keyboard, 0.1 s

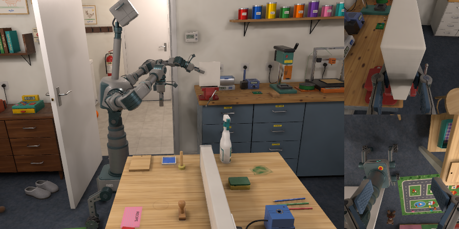R -85 542 1717, 0 100 -1, 2 -1 -100, 96. L 234 462 2321, 91 42 2, 1 2 -100, 33. Base. Camera 796, -1 34 94, 100 3 0

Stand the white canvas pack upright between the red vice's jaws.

L> d1 f3 x33
